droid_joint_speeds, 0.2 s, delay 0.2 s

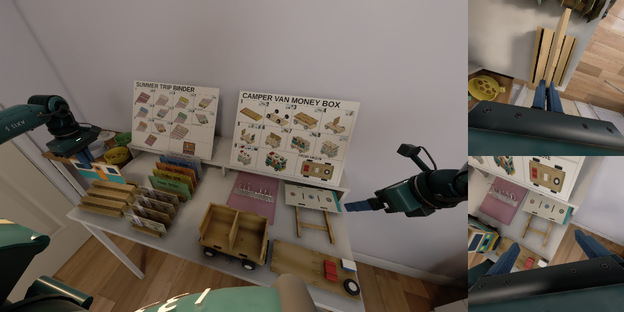R joints 98 69 -104 118 -97 53 14, 474 -236 201, 40 31 -86, 61 -79 -1, 110. L joints 80 82 -81 67 -91 88 -100, 396 631 178, 0 1 -100, -100 -9 0, 5. Torso joints 389. Base. Head 16 39. Camera 112 24 569, 75 22 -62, 28 -96 0

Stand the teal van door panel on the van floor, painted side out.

[0.00, 0.00, 0.00, 0.00, 0.00, 0.00, 0.00, 0.00, -0.08, 0.25, 0.06, 1.03, 0.08, 0.01, 0.78, 1.00, 0.000, 0.000, 0.000, 0.00, 0.00, 0.00]
